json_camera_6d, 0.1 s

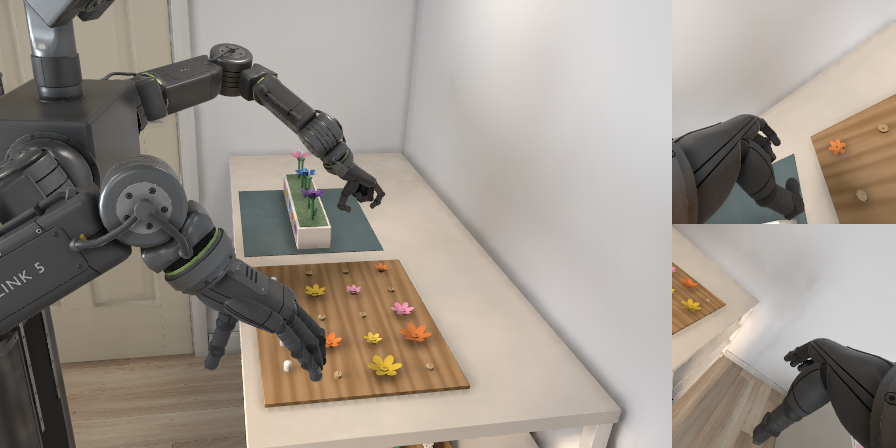R -72 133 594, -4 91 42, 100 0 9, 81, tips 13 -10 103, 18 89 104, 3 90 105, -11 90 102, -24 88 86. L 53 -28 1315, -5 90 43, -90 15 -42, 30, tips 12 -10 91, 13 -69 92, 5 -36 62, -8 -34 56, -18 -33 50. Base. Camera 661, 4 -91 -42
{"right": {"position": [-0.072, 0.133, 0.594], "rotation": [-0.083, -0.425, 0.901, 0.996, 0.003, 0.093], "gripper": 0.081, "thumb": [0.013, -0.010, 0.103], "index": [0.018, 0.089, 0.104], "middle": [0.003, 0.090, 0.105], "ring": [-0.011, 0.090, 0.102], "little": [-0.024, 0.088, 0.086]}, "left": {"position": [0.053, -0.028, 1.315], "rotation": [0.440, 0.404, -0.802, -0.897, 0.150, -0.416], "gripper": 0.030, "thumb": [0.012, -0.010, 0.091], "index": [0.013, -0.069, 0.092], "middle": [0.005, -0.036, 0.062], "ring": [-0.008, -0.034, 0.056], "little": [-0.018, -0.033, 0.050]}, "base": [0.000, 0.000, 0.000]}

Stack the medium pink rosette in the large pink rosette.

{"right": {"position": [-0.072, 0.134, 0.593], "rotation": [-0.084, -0.426, 0.901, 0.996, 0.002, 0.094], "gripper": 0.081, "thumb": [0.013, -0.010, 0.103], "index": [0.018, 0.089, 0.104], "middle": [0.003, 0.090, 0.105], "ring": [-0.011, 0.090, 0.102], "little": [-0.024, 0.088, 0.086]}, "left": {"position": [0.078, 0.022, 1.265], "rotation": [0.486, 0.393, -0.781, -0.873, 0.173, -0.456], "gripper": 0.030, "thumb": [0.012, -0.010, 0.091], "index": [0.013, -0.068, 0.092], "middle": [0.005, -0.036, 0.062], "ring": [-0.008, -0.034, 0.056], "little": [-0.018, -0.033, 0.050]}, "base": [0.000, 0.000, 0.000]}
